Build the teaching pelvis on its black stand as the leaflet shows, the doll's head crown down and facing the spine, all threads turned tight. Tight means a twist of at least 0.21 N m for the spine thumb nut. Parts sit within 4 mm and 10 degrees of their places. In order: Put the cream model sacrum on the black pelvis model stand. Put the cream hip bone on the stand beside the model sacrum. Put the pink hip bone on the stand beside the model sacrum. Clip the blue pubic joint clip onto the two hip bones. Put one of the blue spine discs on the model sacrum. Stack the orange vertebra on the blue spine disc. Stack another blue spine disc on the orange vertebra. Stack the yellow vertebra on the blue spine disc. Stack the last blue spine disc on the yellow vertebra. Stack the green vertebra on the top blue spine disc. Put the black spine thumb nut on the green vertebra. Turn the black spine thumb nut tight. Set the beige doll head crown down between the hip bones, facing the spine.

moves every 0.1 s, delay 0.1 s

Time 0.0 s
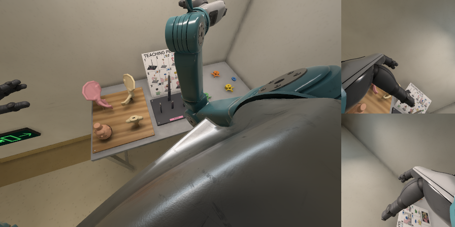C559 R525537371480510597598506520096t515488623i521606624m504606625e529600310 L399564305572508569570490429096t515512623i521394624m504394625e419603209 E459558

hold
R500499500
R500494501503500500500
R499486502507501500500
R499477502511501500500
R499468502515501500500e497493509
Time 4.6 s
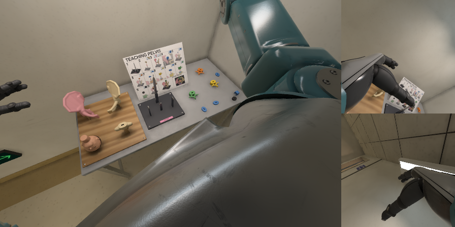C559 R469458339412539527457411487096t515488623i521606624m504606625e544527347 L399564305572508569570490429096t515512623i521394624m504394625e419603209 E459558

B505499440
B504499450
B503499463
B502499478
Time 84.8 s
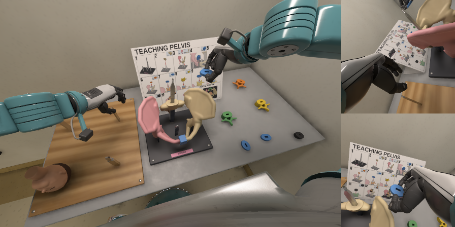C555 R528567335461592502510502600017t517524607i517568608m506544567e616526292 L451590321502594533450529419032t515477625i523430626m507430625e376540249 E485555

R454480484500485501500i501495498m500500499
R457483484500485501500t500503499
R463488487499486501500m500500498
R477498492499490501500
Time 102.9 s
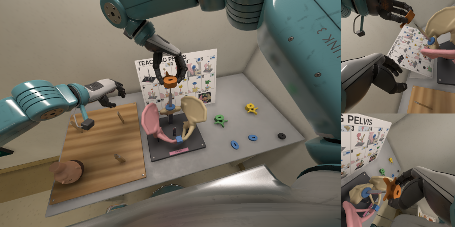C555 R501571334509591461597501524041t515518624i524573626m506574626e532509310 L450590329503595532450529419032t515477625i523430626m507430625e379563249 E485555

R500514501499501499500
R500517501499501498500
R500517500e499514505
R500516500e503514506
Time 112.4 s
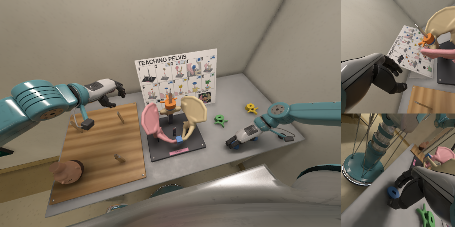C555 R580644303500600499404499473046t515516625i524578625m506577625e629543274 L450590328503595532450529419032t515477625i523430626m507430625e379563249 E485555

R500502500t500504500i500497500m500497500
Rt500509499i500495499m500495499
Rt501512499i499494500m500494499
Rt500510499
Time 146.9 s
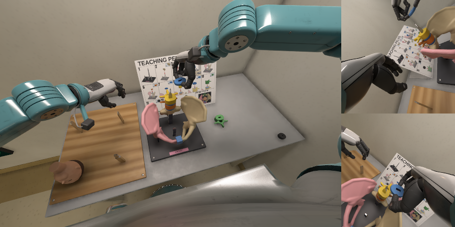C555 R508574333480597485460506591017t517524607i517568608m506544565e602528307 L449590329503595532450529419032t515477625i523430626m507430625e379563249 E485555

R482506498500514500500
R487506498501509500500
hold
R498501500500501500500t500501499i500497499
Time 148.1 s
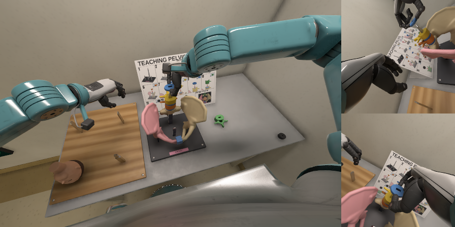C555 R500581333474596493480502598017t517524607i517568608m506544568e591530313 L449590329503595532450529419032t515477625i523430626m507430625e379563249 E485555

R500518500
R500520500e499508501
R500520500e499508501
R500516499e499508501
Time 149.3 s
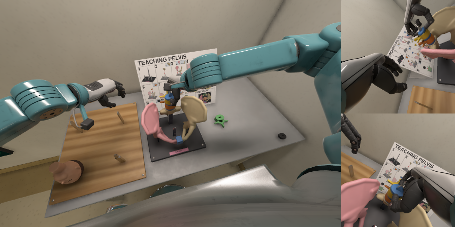C555 R501594333474596493481502598017t518525606i517569608m506544567e591536314 L449590328503595532450529419032t515477625i523430626m507430625e379563249 E485555

Rt499498500i499501500m500500501
Rt500497500i500502500
Rt500497500i500503500
Rt499495500i499507500m500500501
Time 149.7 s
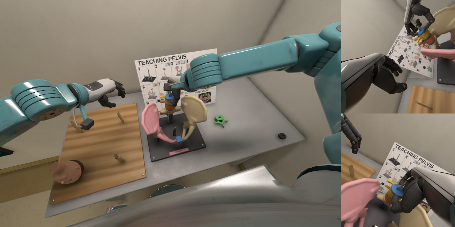C555 R501594332474596493481502598020t517522606i517570607m506544568e591536314 L449590329503595532450529419032t515477625i523430626m507430625e379563249 E485555

Rt499495500i499508500m500500504
Ri499505500m500500505
Ri500501500
R500498501m500500503
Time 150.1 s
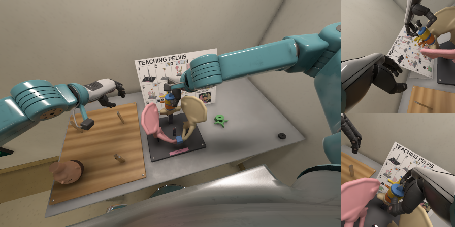C555 R501594332474596493481502598029t516517606i516578608m506544572e591536314 L449590328503595532450529419032t515477625i523430626m507430625e379563249 E485555

R502492501
R505483501
R506472501
R506463502
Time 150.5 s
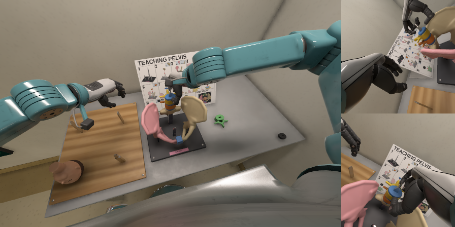C555 R502589333474596493481502598029t516517607i516577608m506544574e592535313 L449590328503595532450529419032t515477625i523430626m507430625e379563249 E485555

R506461502e507479494
R505463501e506479494
R504471501e503483495
R502481501e502490497
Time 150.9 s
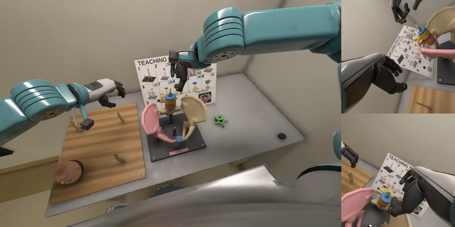C555 R504573333474596493481502598029t516517607i516577608m506544574e595527311 L449590329503595533450529419032t515477625i523430626m507430625e379563249 E485555

R501491501
R500497501
R500500500
hold
hold
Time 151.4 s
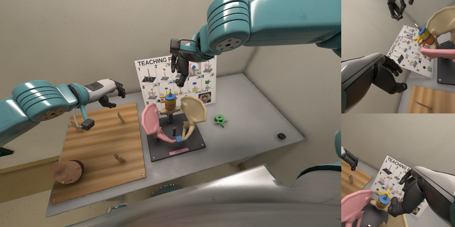C555 R505570334474596493481502598029t516517607i516577608m506544574e596524310 L449591329503595532450529419032t515477625i523430626m507430625e379563249 E485555

Rt501498504i500503506m500500505
Rt503491512i501512514m499505523
Rt500482517i503522516m499528544
Rt496477512i506522510m499551543
Rt498480505i506514503m500555527
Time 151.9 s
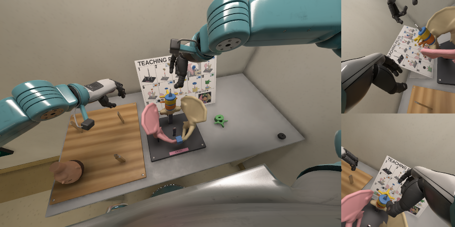C555 R505570334474596493481502598058t518504622i518596624m504557610e596524310 L449590329503595532450529419032t515477625i523430626m507430625e379563249 E485555

Ri505506500m502538508
Rt500495499m502518500
Rm501506499
hold
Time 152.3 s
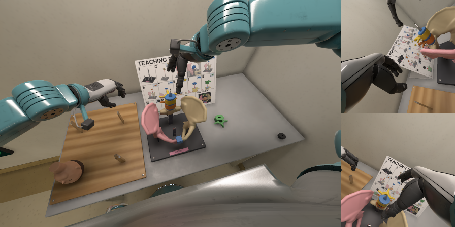C555 R505570334474596493481502598096t516489623i524605624m506605626e596524310 L449590329503595532450529419032t515477625i523430626m507430625e379563249 E485555

hold
hold
R508504501500504500500t500508501i500493501m500497500
R518509502499509499500t500510501i500491501m500492500
R529514503499514498500t500509501i500492501m500488500
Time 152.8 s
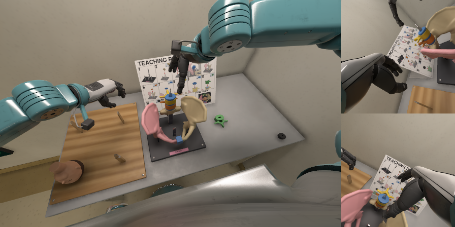C555 R507571334474596494485502599096t515492624i524602625m506605625e597525310 L449591329503595532450529419032t515477625i523430626m507430625e379563249 E485555

R535517504499517497500t500503500i500498500m500499500
R539518505499518496500t500507501i500496501m500499500
R540519505498519496500t500502500i500497500m500497500
R540520504498519496500t500504500i500498500m500497500e516507489
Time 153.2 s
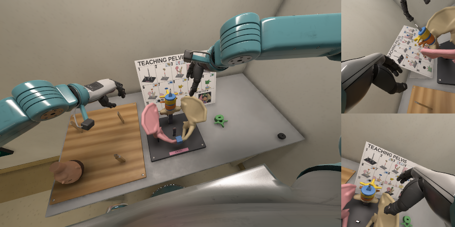C555 R522578336477597498509504599082t515501624i524595626m506599625e603528306 L449590329503595532450529419032t515477625i523430626m507430625e379563249 E485555

R540520505498519497500t500506500i500497500m500496500e515506488
R540519505498519497500t500498500i501500500e514508488
R540519505497520497500i501500500e514507488
R539521505497520497500i500501500
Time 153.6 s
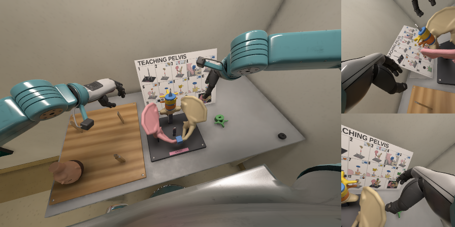C555 R540586338481598501537506593076t515503625i524593626m506594625e610531300 L449590328503595532450529419032t515477625i523430626m507430625e379563249 E485555

R538522505497519497500
R536523504497519497500
R534523504497519498500
R531524504497519498500
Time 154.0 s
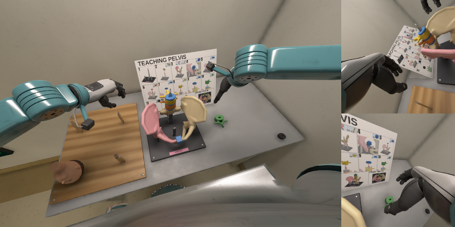C555 R556596339485599501563509578079t515500624i524594625m506594625e615535296 L449591329503595532450529419032t515477625i523430626m507430625e379563249 E485555

R529526504496519498500
R525529504496520499500
R521532503496520499500
R514536502497519499500e490507511
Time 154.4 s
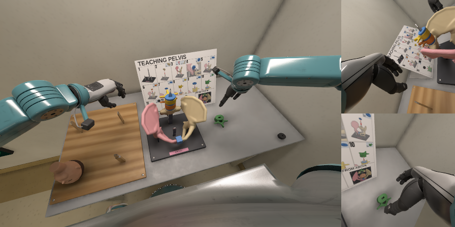C555 R568608341486599499582512556079t515500624i524594625m506594625e616539295 L449591329503595532450529419032t515477625i523430626m507430625e379563249 E485555

R508540501497519499500e485510515
R502541501497518500500
R500540500496517500500
R500531500497513500500
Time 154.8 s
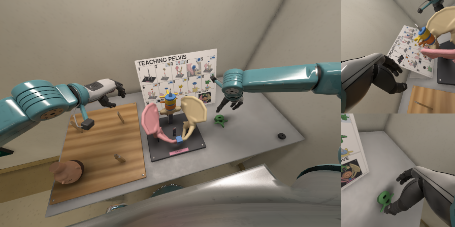C555 R571625341487599498594513530079t515500624i524594625m506594625e611544300 L449590329503595532450529419032t515477625i523430626m507430625e379563249 E485555

R499521500499509500500
R499511500500505500500
hold
hold
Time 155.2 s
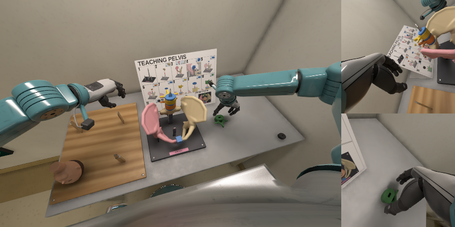C555 R570633341487599497597514519079t515500624i524594625m506594625e606549303 L449590329503595532450529419032t515477625i523430626m507430625e379563249 E485555

hold
R500505499t500505500i500495500m500494500
R499512499500499500500t500511500i500489500m500489500
R498518499t500503500i500499500m500499500
R498520500t500507500i500498500m500498500
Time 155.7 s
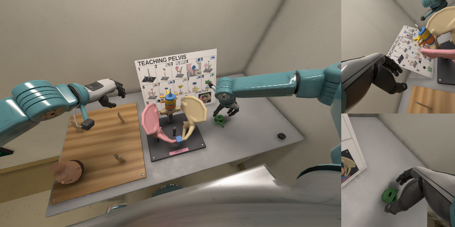C555 R570635341486599497597514519070t515504624i524589626m506588625e606550304 L449590329503595532450529419032t515477625i523430626m507430625e379563249 E485555

R498517499t500502500i500497500m500497500
R498512499t500504500i500496500e495503503
R499506500i500496500m500496500
Rt500504500i500499500m500499500
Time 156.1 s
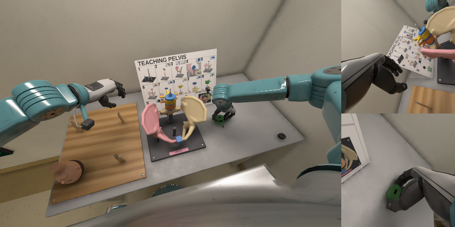C555 R569643341487599497597514519061t515509625i524585626m506585625e603553305 L449590329503595532450529419032t515477625i523430626m507430625e379563249 E485555

Rt500501500i500499500m500499500
Rt500502500i500499500m500498500
Ri500498500m500497500
Rt500504500i500495500m500495500
Rt500504500m500495500
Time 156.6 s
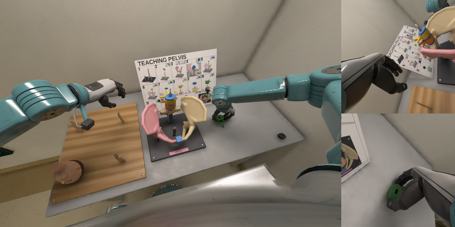C555 R569643341486599497597514519056t515512625i524583626m506582625e603553305 L449590329503595532450529419032t515477625i523430626m507430625e379563249 E485555

Rt500504500i500495500m500495500
Rt500504500i500495500m500495500
Rt500504500i500495500m500495500
Rt500504500i500494500m500495500
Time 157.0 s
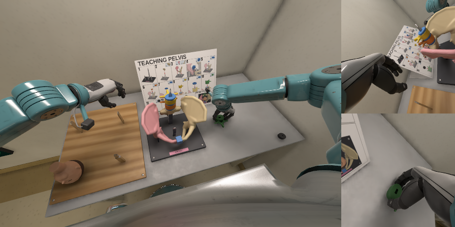C555 R569643341486599497597514519045t515516625i524577626m506576625e603553305 L449590329503595532450529419032t515477625i523430626m507430625e379563249 E485555

R500501500t500499500i500498500m500500499
Rt500505499i500498499m500498499
Rt501511498i499497499m500496498
R500498500t501515498i499494499m500494499
R500490500
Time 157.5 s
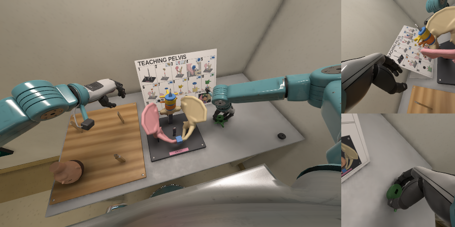C555 R569643341486599497597514519042t515517624i524574625m506574625e603553305 L449590329503595532450529419032t515477625i523430626m507430625e379563249 E485555

R500482500i499493499m500493499
R500480500m500492498
R500482500
R500489500
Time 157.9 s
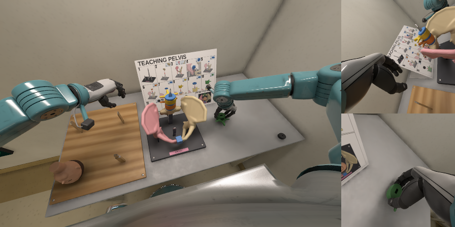C555 R569637341487599497597514520041t515518624i524574625m506574625e605551304 L449590329503595532450529419032t515477625i523430626m507430625e379563249 E485555

hold
hold
hold
R500494500500496501500
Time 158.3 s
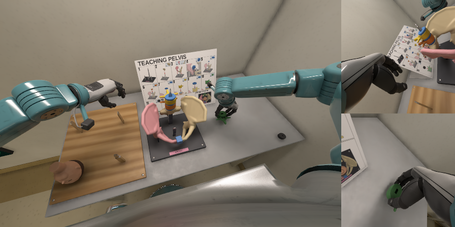C555 R569634341487599497597514519041t515518624i524574625m506573625e606550304 L449590329503595532450529419032t515477625i523430626m507430625e379563249 E485555

R500488500500492500500
R500480500500487500500
R500475500500484500500
R500472501500482500500e512485491
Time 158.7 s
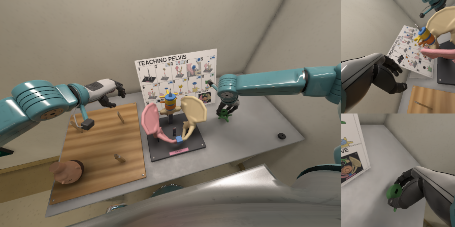C555 R569628341487599495593514533041t515518624i524574625m506573625e608547302 L449590329503595532450529419032t515477625i523430626m507430625e379563249 E485555

R499471501500481500500e511484491
R498472500500481500500
R497474500500481500500
R495476501500481500500
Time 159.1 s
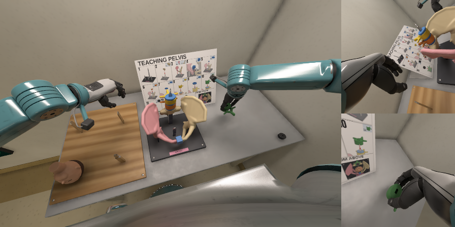C555 R569617341488599492582514555041t515518624i524574625m506573625e614541297 L449590329503595532450529419032t515477625i523430626m507430625e379563249 E485555

R493478501500481499500
R490480500500481499500
R488482500500481500500
R487483500500481500500t499513498i500493499m500493498
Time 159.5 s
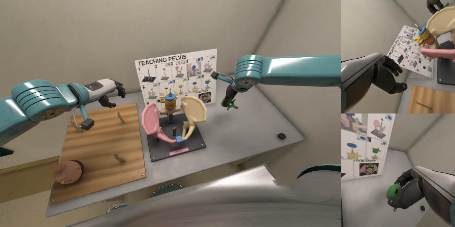C555 R565607341492599489561513578041t515518624i524574625m506573625e617538294 L449590329503595532450529419032t515477625i523430626m507430625e379563249 E485555

R486484501500481500500
R485485501500481500500
R485485501500482500500
R485485500500482500500
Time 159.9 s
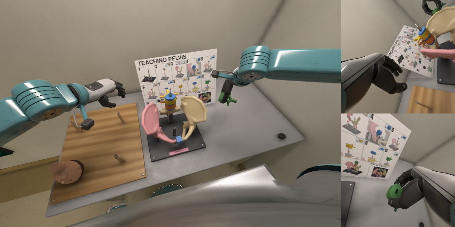C555 R559600341496599488537513592041t514518624i524574625m506574625e618537293 L449590329503595532450529419032t515477625i523430626m507430625e379563249 E485555

R483486500500481500500
R483487501500481500500e498492502
R482487501500481500500t502513498
R482487500500481500500
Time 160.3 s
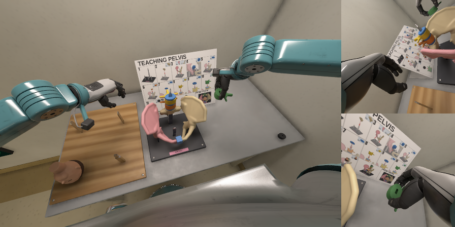C555 R553594342500599487510513599041t514518624i524574625m506574625e617534293 L449590329503595532450529419032t515477625i523430626m507430625e379563249 E485555

R482488500500481500500
R482488501500481500500
R481489501500481500500
R480489500500481501500
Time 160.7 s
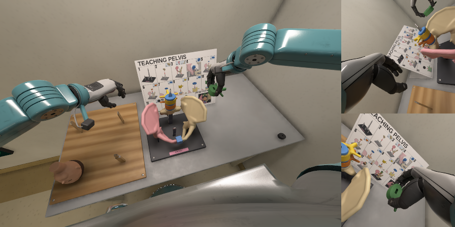C555 R545589342504599488481513597041t515518624i524574625m506573625e616532295 L449591329503595532450529419032t515477625i523430626m507430625e379563249 E485555

R481489500500481501500
R481489500500482500500
R480489500500482500500
R480489500500481500500e491492508
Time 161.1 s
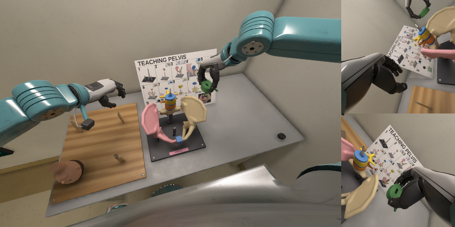C555 R536584342507599489455513589041t515518624i524574625m506573625e613531298 L449590329503595532450529419032t515477625i523430626m507430625e379563249 E485555

R481489501501481500500
R481490500501481500500
R480490500500481501500
R480490500500481501500
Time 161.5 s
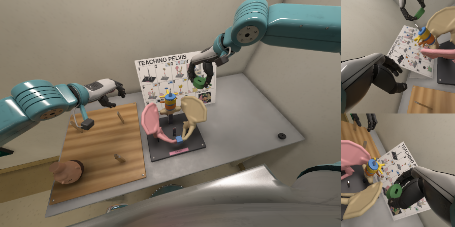C555 R528580342510599492432512572041t515518624i524574625m506573625e609528301 L449590329503595532450529419032t515477625i523430626m507430625e379563249 E485555

R480490499500481500500
R481490499500481500500
R481490499500481500500
R481491499500482500500
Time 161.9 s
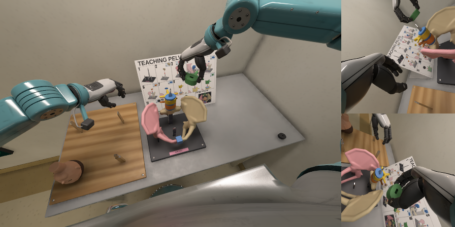C555 R520575342511599495414512550041t515518625i524574625m506573625e603527306 L449590329503595532450529419032t515477625i523430626m507430625e379563249 E485555

R481491499500482500500e485495509
R482491498500481500500
R482491498501481501500
R482492497501481501500
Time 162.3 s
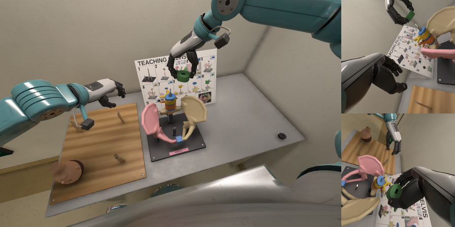C555 R512571342512599498404512525041t515518624i524574625m506573625e596525310 L449590329503595532450529419032t515477625i523430626m507430625e379563249 E485555

R482493496500481500500
R483494495500481500500
R484496494500481500500
R488500488500482500500
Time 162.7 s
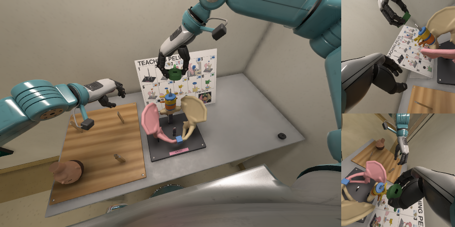C555 R504568340511599502401511497041t515518624i524574625m506573625e589526314 L449590329503595532450529419032t515477625i523430626m507430625e379563249 E485555

R492504484500484500500e492500503
R496506484500487500500e497500501
R498506487500491500500e498502501
R499504493e499504501
